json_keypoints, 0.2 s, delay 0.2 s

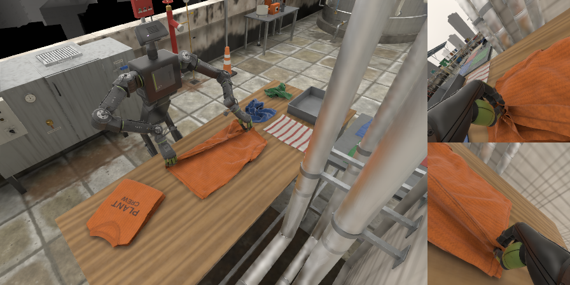R 443 -258 45, 0 -1 -100, 99 -10 0, 0, tips 17 46 121, 21 60 125, 4 58 124, -13 54 122, -28 56 109. L 586 263 63, 14 3 -99, -95 -28 -14, 0, tips 16 -48 121, 23 -59 125, 4 -58 124, -12 -54 122, -27 -56 109. Base. Camera 1336 -737 1113, -53 50 -68, 71 71 -4
{"right": {"points": [443.0, -256.4, 164.8, 432.8, -256.6, 44.8, 452.7, -258.6, 44.8], "thumb": [17.0, 46.1, 120.8], "index": [21.4, 59.6, 125.2], "middle": [3.9, 57.9, 124.2], "ring": [-12.5, 54.1, 121.8], "little": [-28.1, 56.0, 109.0]}, "left": {"points": [569.8, 258.6, 181.4, 576.7, 260.0, 61.2, 595.7, 265.6, 64.0], "thumb": [15.6, -47.6, 120.6], "index": [23.1, -58.7, 125.2], "middle": [4.0, -57.5, 124.2], "ring": [-12.4, -53.7, 121.6], "little": [-27.1, -56.0, 109.0]}, "base": [0.0, 0.0, 0.000]}

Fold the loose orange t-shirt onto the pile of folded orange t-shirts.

{"right": {"points": [444.9, -256.6, 162.7, 434.8, -256.9, 42.7, 454.7, -258.9, 42.7], "thumb": [18.6, 64.3, 111.3], "index": [20.2, 43.4, 118.9], "middle": [4.0, 52.2, 121.9], "ring": [-12.5, 54.0, 121.7], "little": [-28.0, 56.0, 109.1]}, "left": {"points": [575.1, 259.2, 175.1, 582.9, 260.6, 55.0, 601.8, 266.4, 57.9], "thumb": [18.2, -65.5, 111.2], "index": [20.4, -42.6, 118.5], "middle": [4.4, -51.5, 121.2], "ring": [-12.4, -54.4, 121.5], "little": [-27.1, -56.6, 109.0]}, "base": [0.0, 0.1, 0.000]}
